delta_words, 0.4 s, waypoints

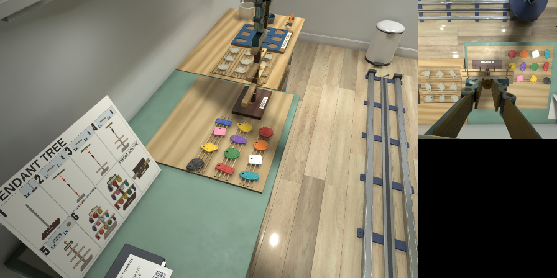R 177 453 1070, 0 100 0, -49 0 -87, 25. Base. Camera 1656, 0 68 73, 100 0 0

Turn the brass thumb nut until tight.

R near 1 tipnear 1 cw 38 close 10 B500500500
